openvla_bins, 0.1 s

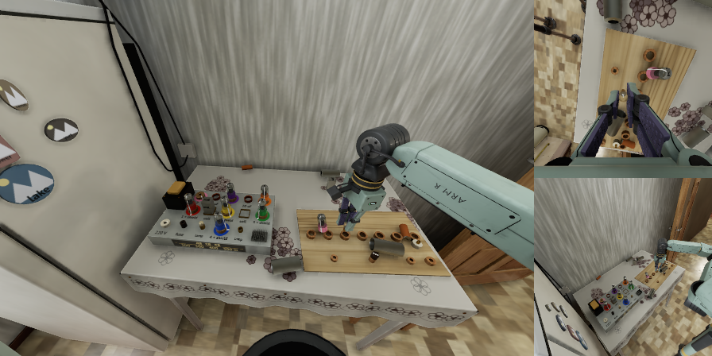R 227 126 501, 1 79 62, -17 -61 78, 12. Base. Head 20 38. Camera 566, 0 -79 -62

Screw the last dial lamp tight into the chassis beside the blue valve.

111 126 130 128 118 121 17 128 128 128 128 128
